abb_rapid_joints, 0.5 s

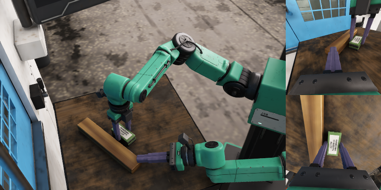R joints -8 119 9 83 118 -93 -75, 399 -510 30, 1 0 -100, -96 29 -1, 39. L joints 90 -23 -108 48 -16 0 -62, 474 -403 41, 35 -91 -23, -93 -36 0, 0. Torso joints 570. Camera 901 -151 847, -61 -33 -72, -44 90 -4
T_ROB_R: MoveAbsJ [-8.4,118.6,9.2,82.7,117.8,-92.8,-75.2], vmax, fine, tool0;
T_ROB_R: g_MoveTo 39.1;
T_ROB_L: MoveAbsJ [89.9,-22.8,-107.8,47.9,-16.1,-0.2,-61.8], vmax, fine, tool0;
T_ROB_L: g_MoveTo 0.0;
Set_torso [570.4];

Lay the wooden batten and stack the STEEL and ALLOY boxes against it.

T_ROB_R: MoveAbsJ [-8.6,118.4,9.3,82.4,118.0,-92.7,-75.4], vmax, fine, tool0;
T_ROB_R: g_MoveTo 54.1;
T_ROB_L: MoveAbsJ [90.0,-23.2,-108.5,47.2,-15.7,0.3,-61.6], vmax, fine, tool0;
T_ROB_L: g_MoveTo 0.4;
